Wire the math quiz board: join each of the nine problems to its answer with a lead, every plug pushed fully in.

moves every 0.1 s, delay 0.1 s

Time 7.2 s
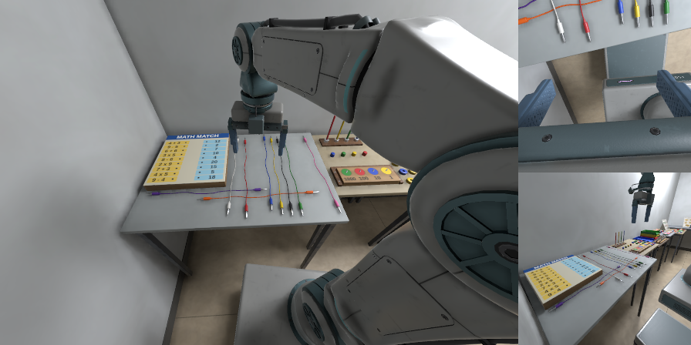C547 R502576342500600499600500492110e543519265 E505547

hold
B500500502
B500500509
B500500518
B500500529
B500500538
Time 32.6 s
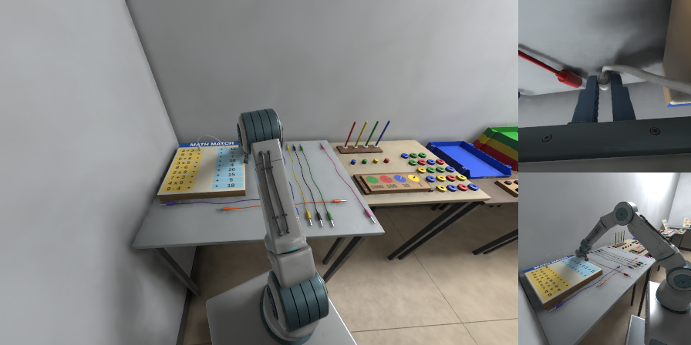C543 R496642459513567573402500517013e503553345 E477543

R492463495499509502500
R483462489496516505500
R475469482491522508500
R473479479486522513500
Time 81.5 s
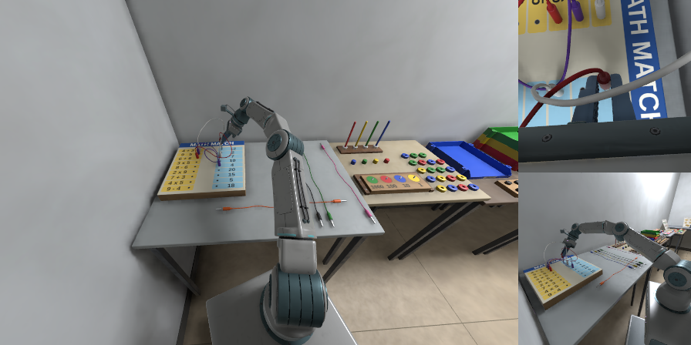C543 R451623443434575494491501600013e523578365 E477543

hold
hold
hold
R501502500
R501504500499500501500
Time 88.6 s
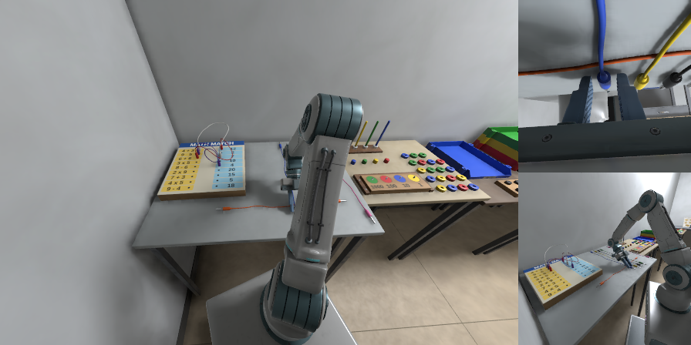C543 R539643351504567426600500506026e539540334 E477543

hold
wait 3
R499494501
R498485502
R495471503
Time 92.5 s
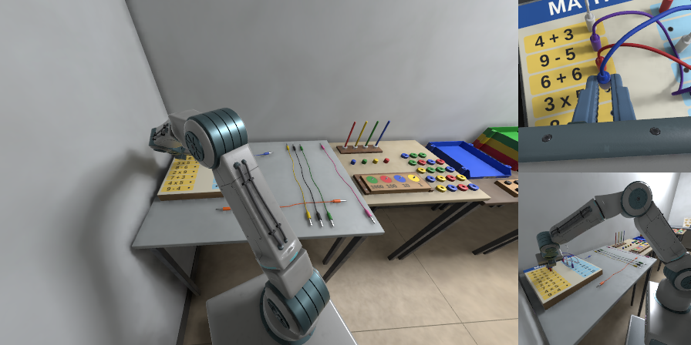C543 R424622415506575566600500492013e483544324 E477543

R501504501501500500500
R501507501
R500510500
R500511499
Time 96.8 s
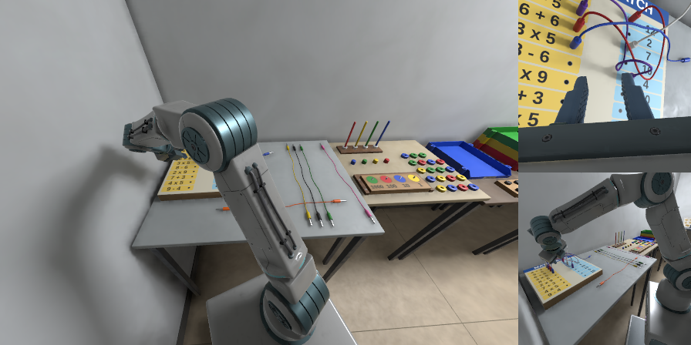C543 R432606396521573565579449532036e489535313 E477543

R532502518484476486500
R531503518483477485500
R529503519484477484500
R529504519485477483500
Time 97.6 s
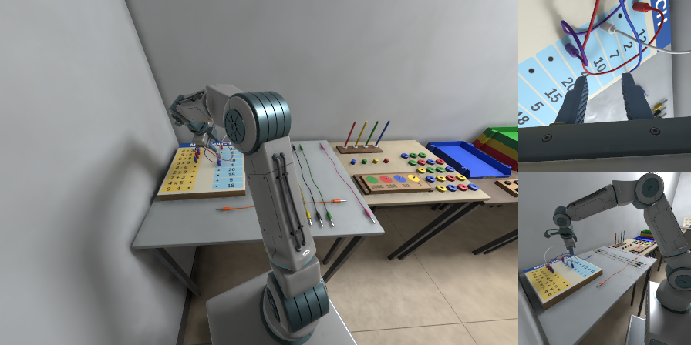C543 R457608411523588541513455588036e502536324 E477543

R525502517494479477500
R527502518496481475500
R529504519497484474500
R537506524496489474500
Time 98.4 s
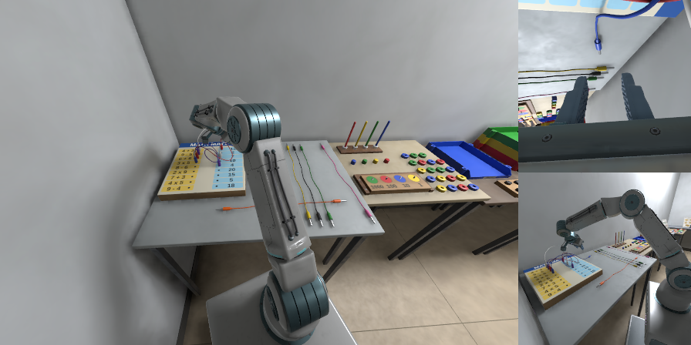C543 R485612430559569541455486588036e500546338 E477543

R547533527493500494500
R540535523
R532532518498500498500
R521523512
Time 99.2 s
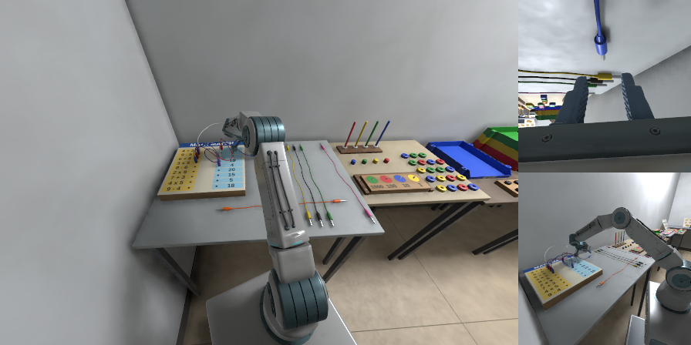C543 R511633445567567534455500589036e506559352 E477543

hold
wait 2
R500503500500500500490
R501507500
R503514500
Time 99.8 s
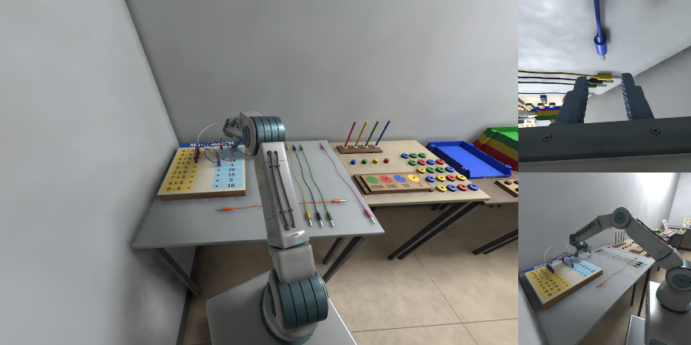C543 R511633445566567534455500589036e506559352 E477543

R504518500500501500500
R503519501
R501518501
R500513500
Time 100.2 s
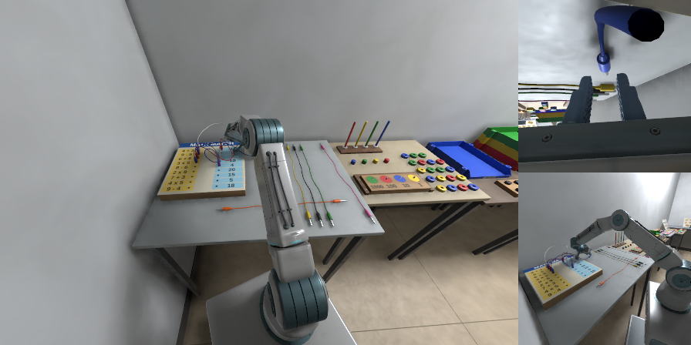C543 R512640445567567533456500590026e505562354 E477543

R500509500
hold
hold
hold
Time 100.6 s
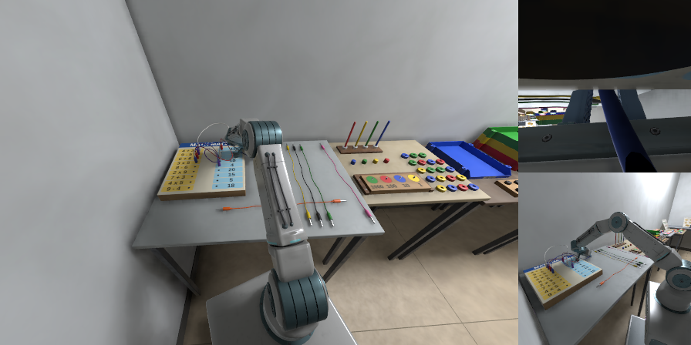C543 R512644445567567533456500590026e505564355 E477543

R500500500500500500474
hold
hold
hold
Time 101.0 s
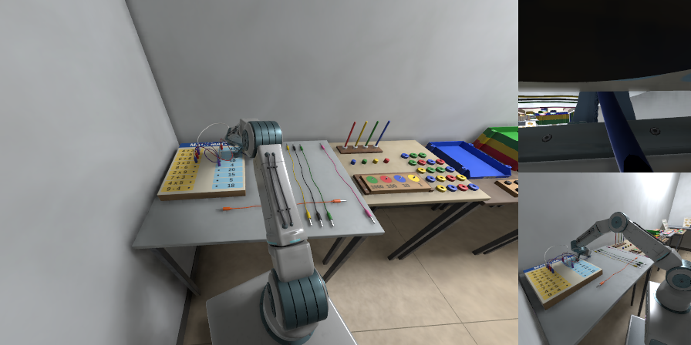C543 R512644445567567533456500590012e505564355 E477543

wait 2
R500493500e505497499
R499485499
R498471498499500502500
R494461495498501505500
R484458484496504512500
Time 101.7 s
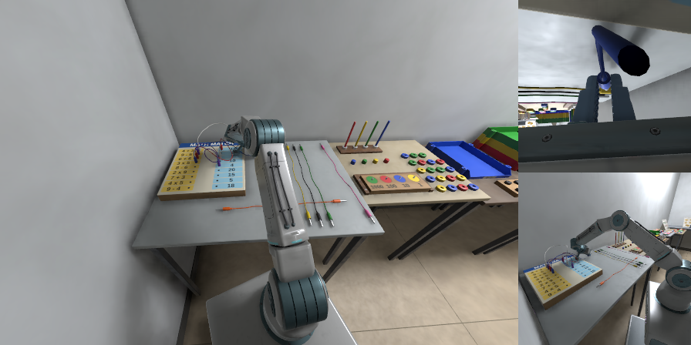C543 R512638445566567533455500589013e507561354 E477543

R472463472493506519500
R462473463491508524500
R459483459490509528500
R459490459490508530500
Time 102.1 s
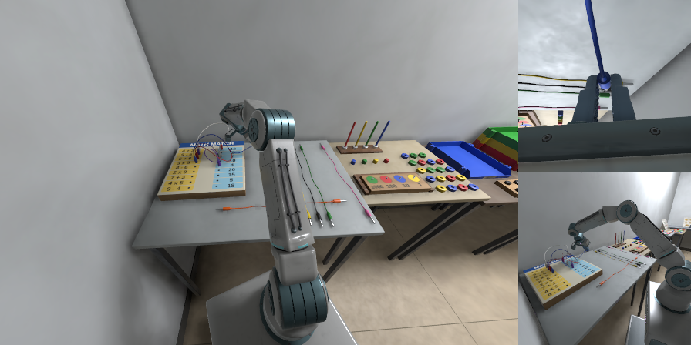C543 R501623435550584522462498593013e511551347 E477543

R462490460491508531500
R466491462491508531500
R470492464491507531500
R473494467492507532500
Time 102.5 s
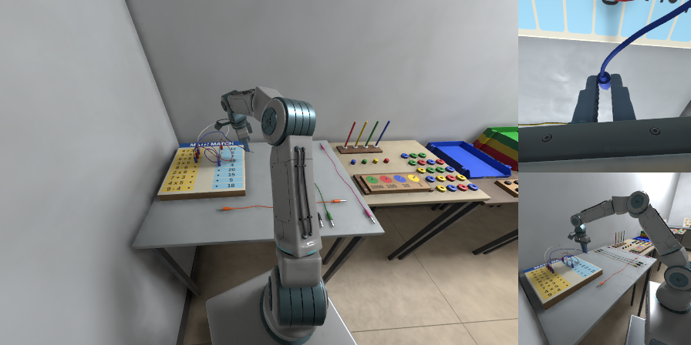C543 R486618418512599506474497597013e520543339 E477543

R475494468493507532500e536489483
R477495469493506532500e537491483
R478497470494506532500
R473502472495505530500
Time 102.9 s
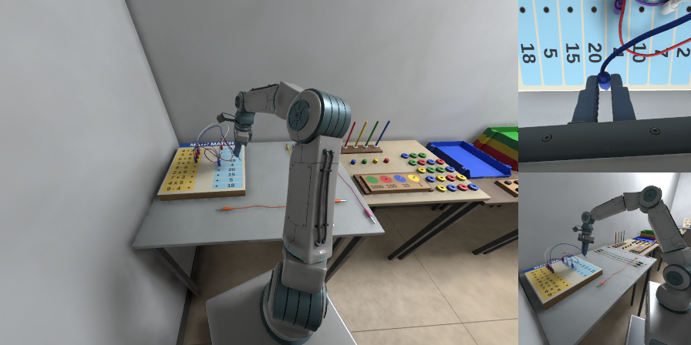C543 R475615405469595497484498599013e533538332 E477543

R468507474496505527500
R467512481497503518500
R470513488498502510500
R475511494
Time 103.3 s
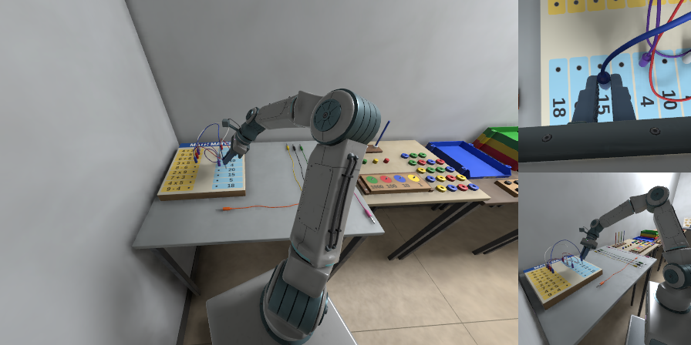C543 R463618395437578495491499600013e543538329 E477543

R483508497
R491505499
hold
hold
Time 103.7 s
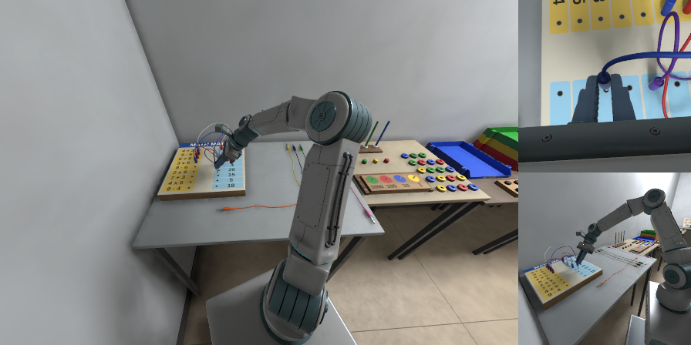C543 R456621393435576494491500600013e542540333 E477543

hold
hold
hold
hold
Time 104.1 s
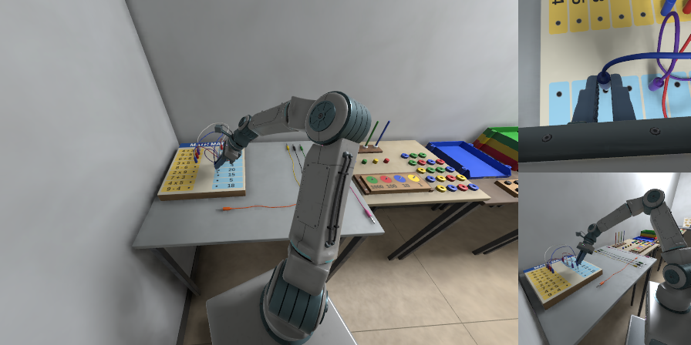C543 R456621393435576494491500600013e542540333 E477543

R500500499
hold
hold
hold
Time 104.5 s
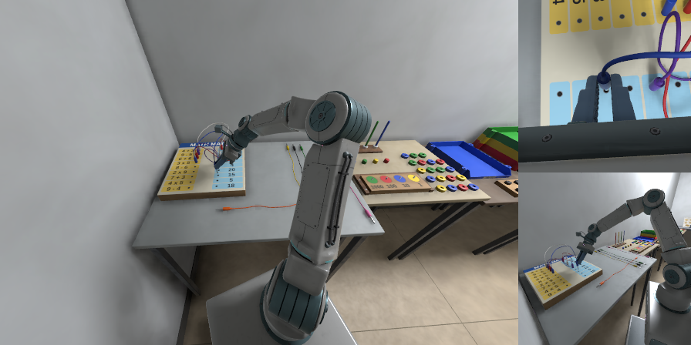C543 R456621393435576494491500600013e542540333 E477543

hold
R500501500500500501500
R500504500
R501507500499500501500
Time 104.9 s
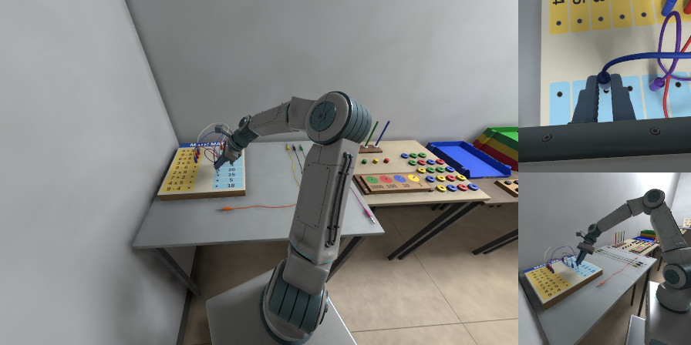C543 R456622393434575494491500600013e542540333 E477543

R501509500499500501500
R500511500
R500512500
R500512500
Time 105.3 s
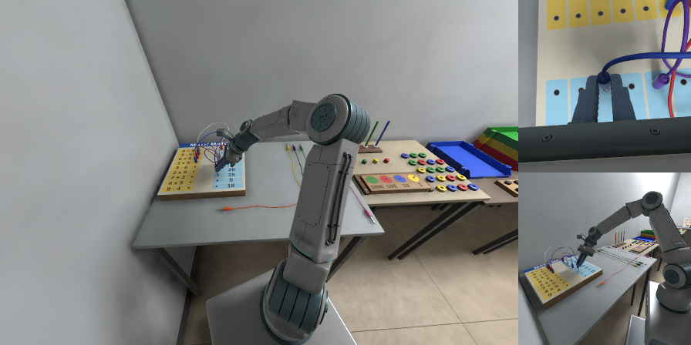C543 R456626393433574494491501600013e543542335 E477543

R500511500
R500513500
R500514500
R500515500
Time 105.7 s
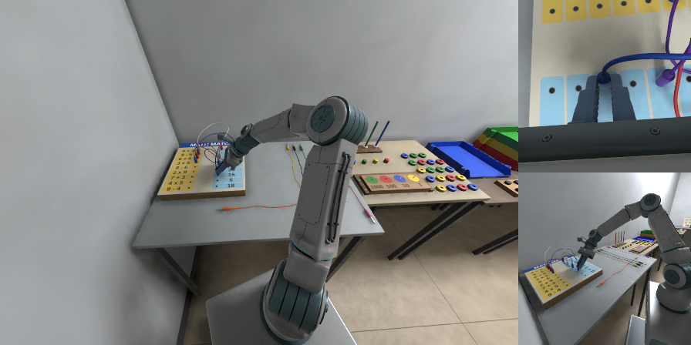C543 R456629393433574494491501600013e544544337 E477543

R500518500
R500514500
R500512500
R500513500
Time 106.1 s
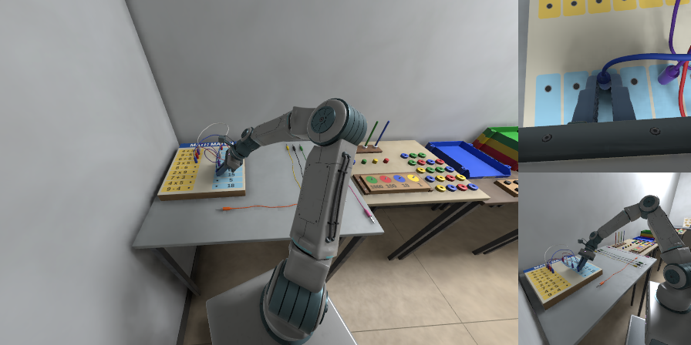C543 R456632393432573494491500600013e545546339 E477543

hold
hold
R500506500
R500501500
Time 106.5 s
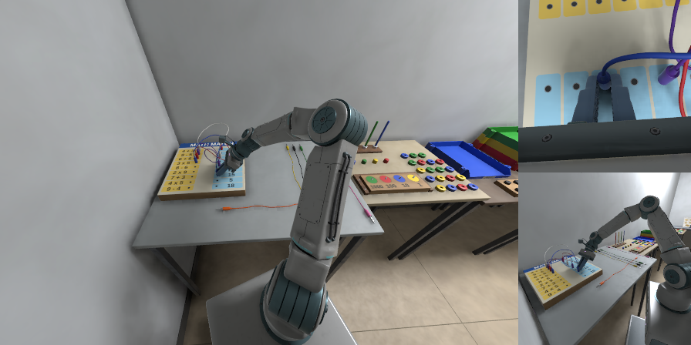C543 R455632393432573494491500600013e545546340 E477543

R500500500
R500499500500500499510
hold
hold
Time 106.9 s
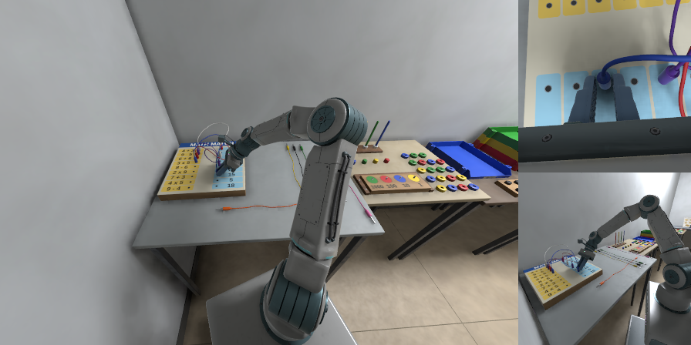C543 R456632393433574494492501600023e545545338 E477543

hold
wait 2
R504495500
R509489501
R519479502499500499500
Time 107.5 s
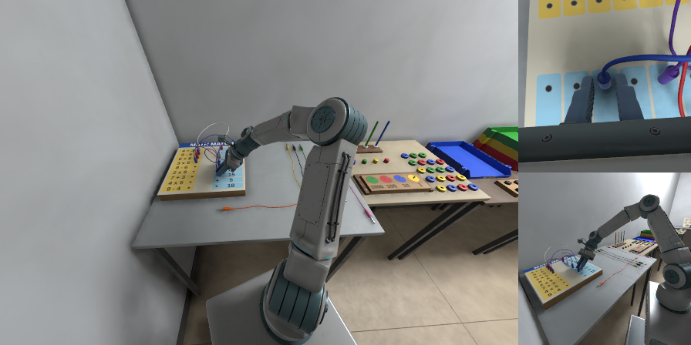C543 R456631393433574494491501600023e545545338 E477543

R527471502498501497500
R534464502493503491500
R536461501488505484500
R536465499485508479500
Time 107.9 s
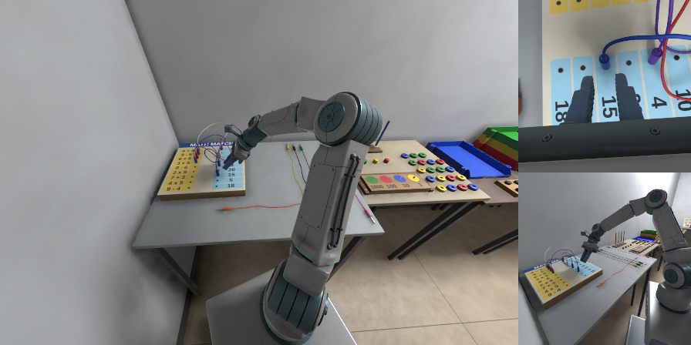C543 R466620394437577492494505600023e545539330 E477543

R536472495485511476500
R537479492486513474500
R537484488486514474513
R539491484485514475500
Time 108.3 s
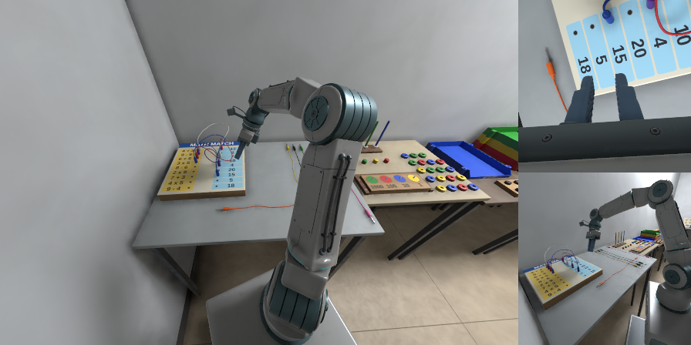C543 R482607392463591482513524596023e536533324 E477543

R541497481485515476500
R542503478485516476500
R542506475486517476500
R543508474487518477500
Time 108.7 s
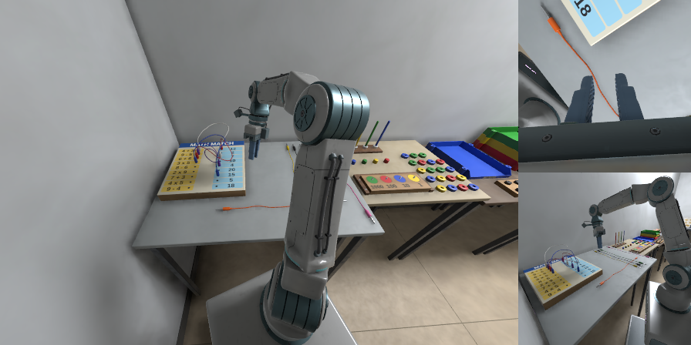C543 R498605385490594468542533584034e532532322 E477543

R543507475488518477500
R543507475488519477500
R541508476488519478500
R539508476487520479500
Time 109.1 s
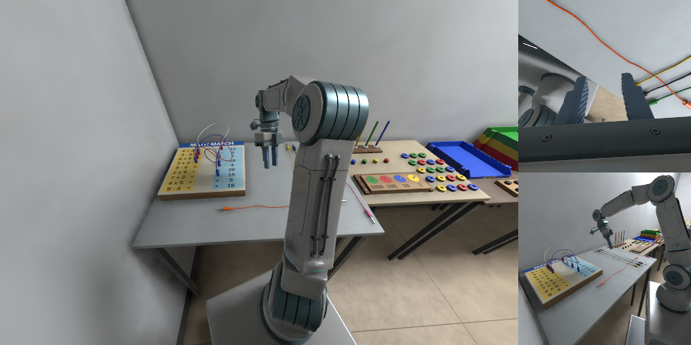C543 R516608375509587452572527563036e531531321 E477543

R538509476486521481500
R537513476486522483500
R537518474487523485500e515508511
R535527471492523488500e517506505
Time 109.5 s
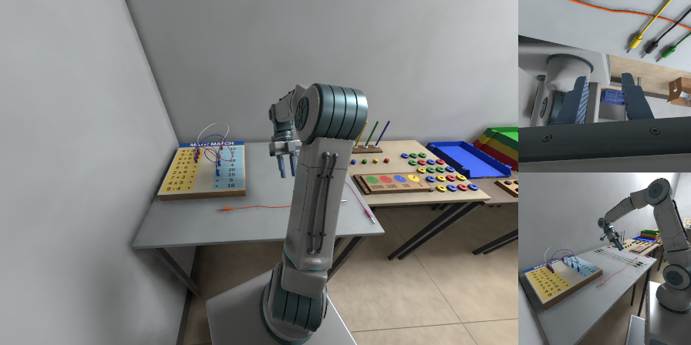C543 R532612365514573433593513534036e534533325 E477543

R534533469497520491500
R528535470499513494500
R521533476500506497500
R513526484501502499500
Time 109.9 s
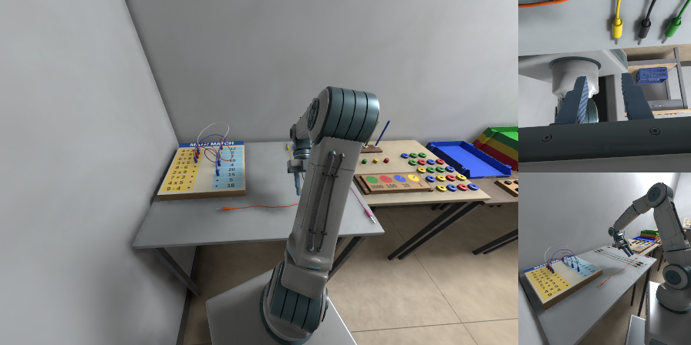C543 R546624353504566425600501506036e540535325 E477543

R508516490
R504507495
hold
hold
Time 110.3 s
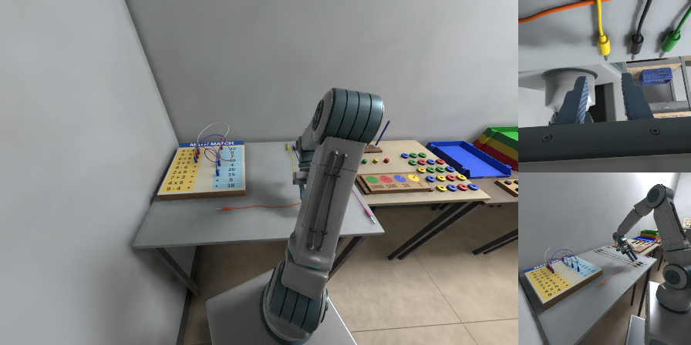C543 R550632348503567425600500504036e542535326 E477543

hold
R500503500500500500490
R500507499
R500513498500499500500
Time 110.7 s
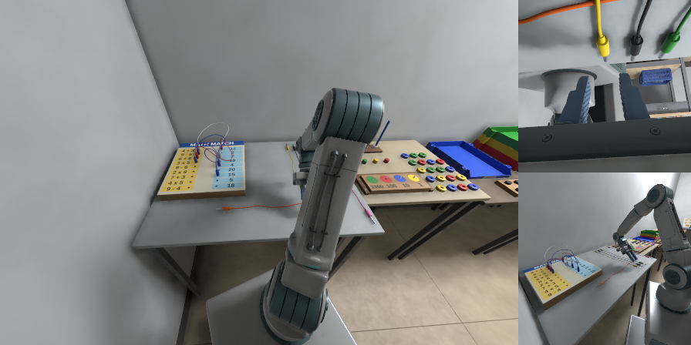C543 R550633348503567426600500504026e542535326 E477543

R501518497
R501520497500499500500
R501518498500499500500
R500513499
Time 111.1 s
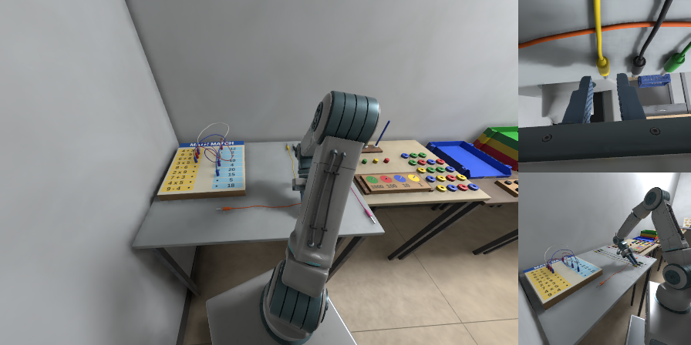C543 R550640347504567426600500506026e543538329 E477543

R500509500
R500504500
hold
R500500500500500500474
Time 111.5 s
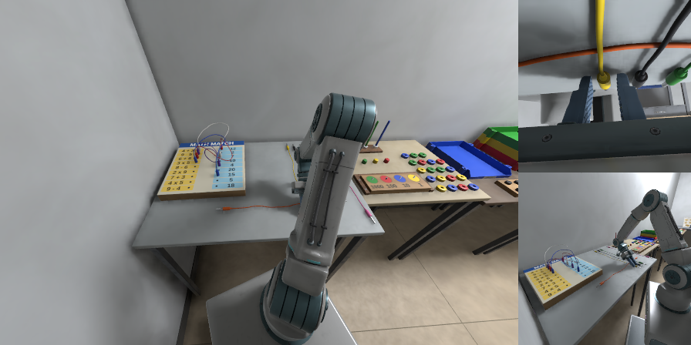C543 R550643347504567426600500506026e543539331 E477543

R500500500
hold
hold
R499500500
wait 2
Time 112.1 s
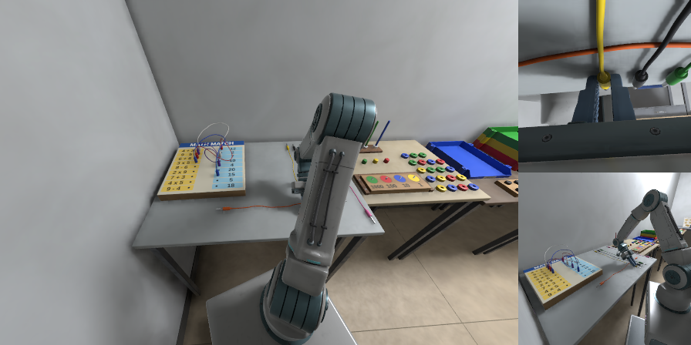C543 R550643347504567426600500506013e543539331 E477543

hold
R500494501
R499485501
R496471503
R492460505
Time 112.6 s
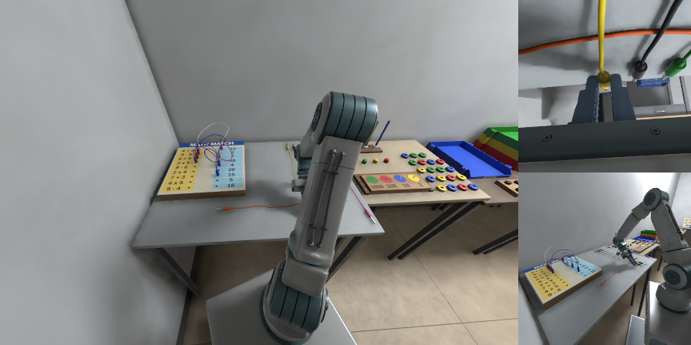C543 R550639347504567426600500506013e543538330 E477543

R482453511
R471453516
R457464522e487497499
R448478525e488504510
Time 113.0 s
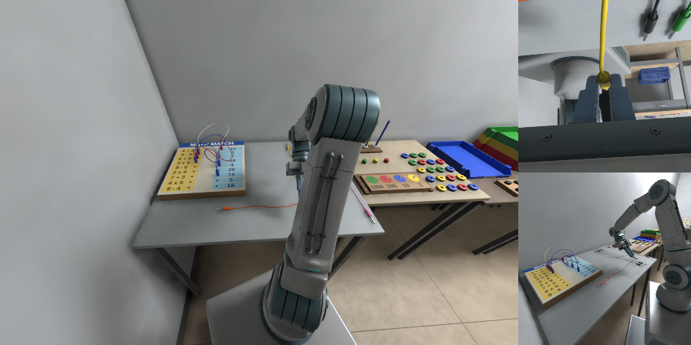C543 R541621352505567426600500506013e537533323 E477543

R443489528500501499500
R441493529501502499500
R440492528507502500500
R441491528514503500500
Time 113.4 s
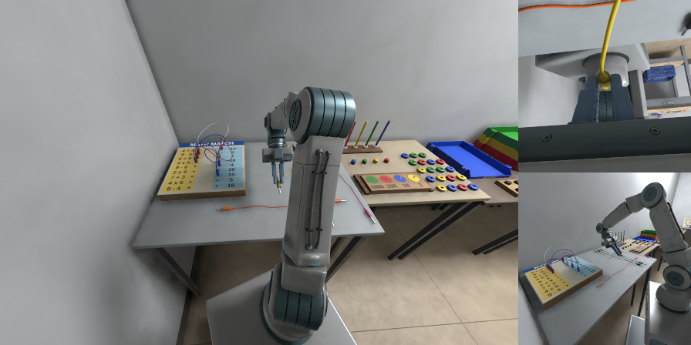C543 R517615363505568427600499505013e531536328 E477543

R442487526522504499500
R442485526528504499500
R442484524532503499500
R442484523533502498500
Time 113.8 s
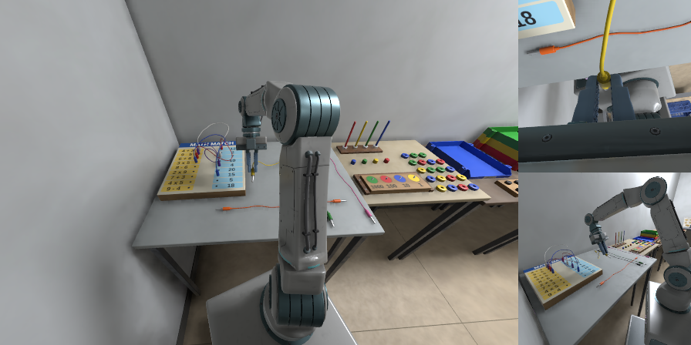C543 R493610373503588452600497500013e523533325 E477543

R442485522533502498500
R441486521533502498500
R441487520533502498500
R441488520533502498500
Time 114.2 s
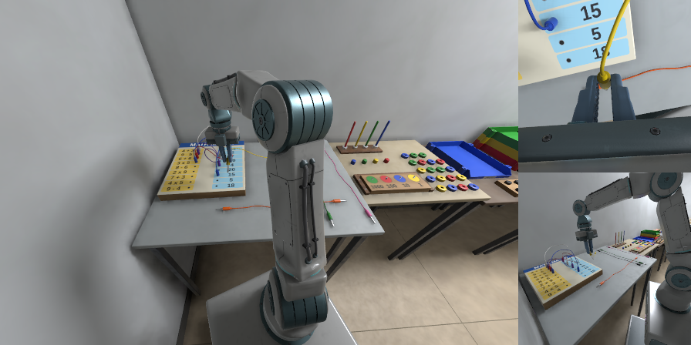C543 R469604382505600495600494495013e515528314 E477543

R442493520533501499500
R443500519533500499500
R445511520532500500500
R446520520531499501500e469510507
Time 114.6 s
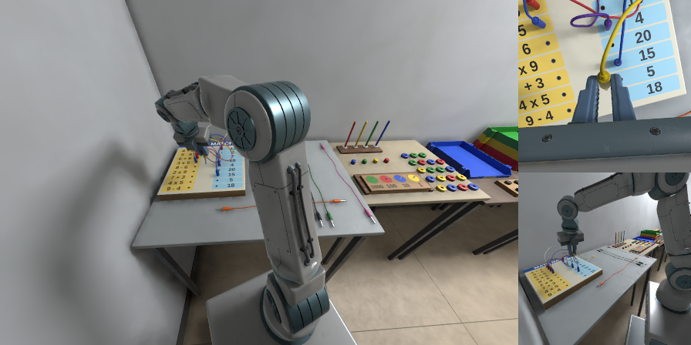C543 R446603389508592539599495491013e506528309 E477543

R453529524525498501500
R462534527517498501500
R476533528509499501500
R488527526
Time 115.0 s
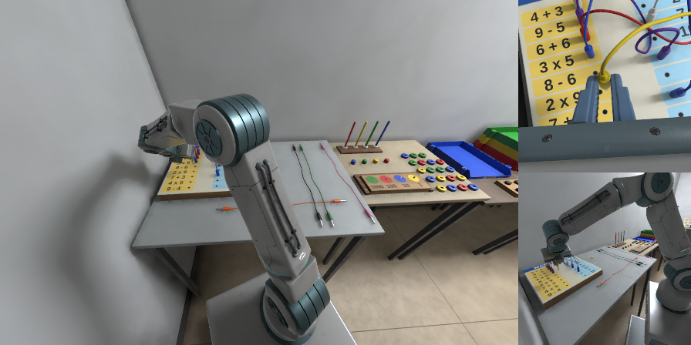C543 R428615399506576565600500491013e493534314 E477543

R496518521
R499512515
R500506508
hold
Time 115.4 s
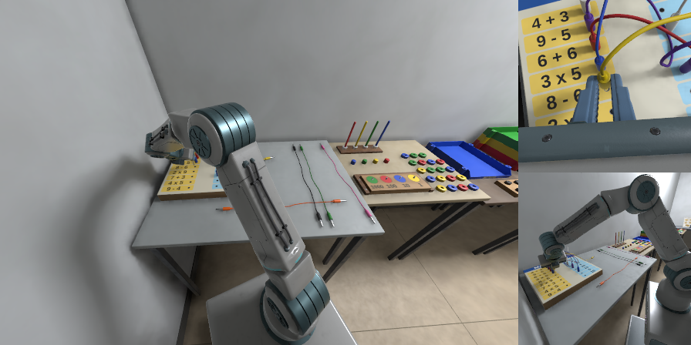C543 R425622406506575566600500491013e487540321 E477543

R500500500
R500500499
hold
R500501500
R500503500501500499500
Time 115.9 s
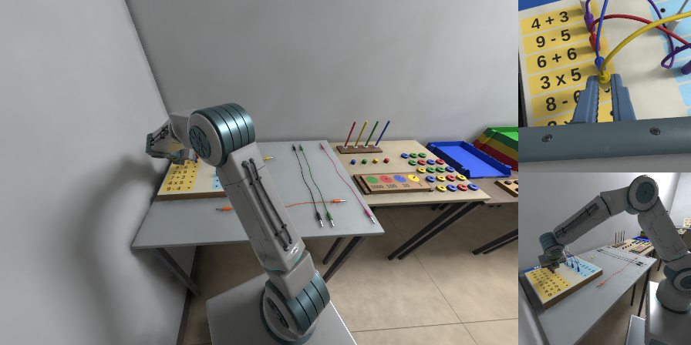C543 R425622406506575566600500491013e486540321 E477543

R500506499
R500509499
R500511499
R500513500
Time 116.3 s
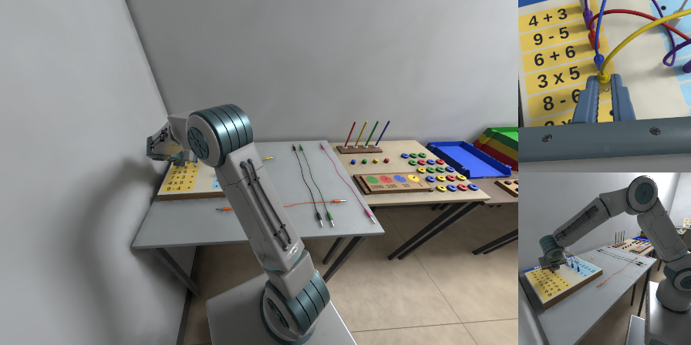C543 R425624406506574567600499491013e485541321 E477543

R500514500
R500514500
R500515500
R500516500
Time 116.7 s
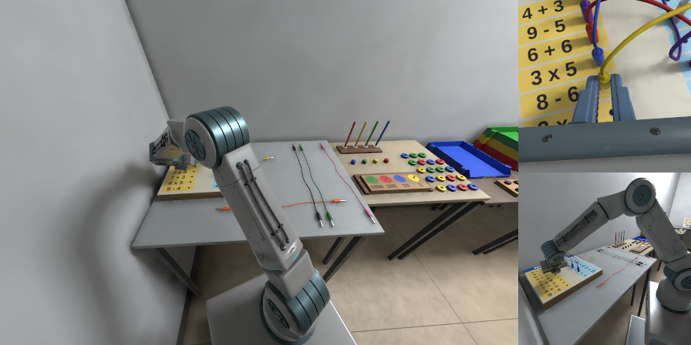C543 R425629407506574567600500491013e483542322 E477543

R500518500
R500518500
R500514500
hold
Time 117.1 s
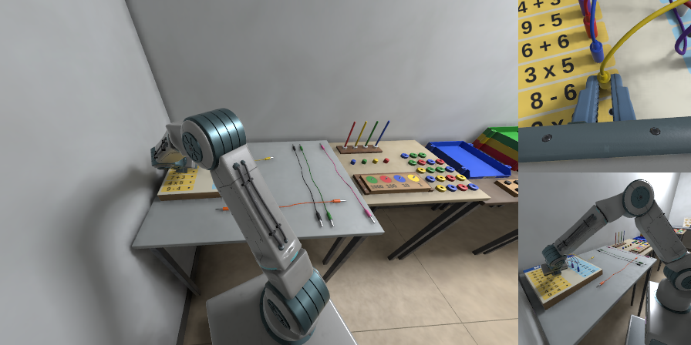C543 R425632407506573568600500491013e482544323 E477543

hold
hold
R500506500
R500501500
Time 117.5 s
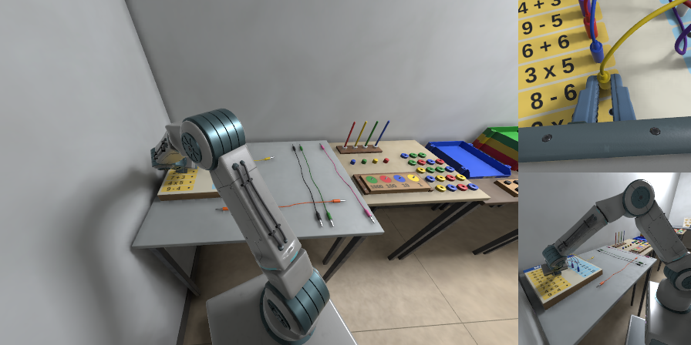C543 R425632407506572569600500491013e481544323 E477543

R500499500
R500499499499500500510
hold
hold
